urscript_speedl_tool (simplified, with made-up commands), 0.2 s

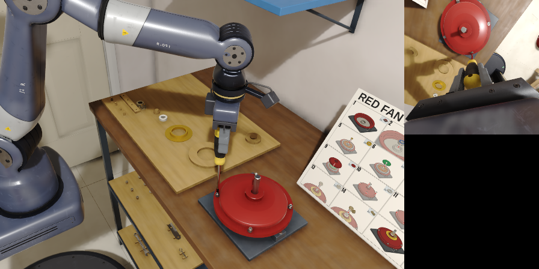R 64 493 602, 0 100 1, -16 1 -99, 31. Base. Camera 715, 2 62 79, 100 -3 0

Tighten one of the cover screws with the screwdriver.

speedl(in_tool([-0.002, -0.008, 0.002, 0.00, -0.02, -2.21]), a=5)
rq_move(205)
set_base([0.000, 0.000, 0.00])
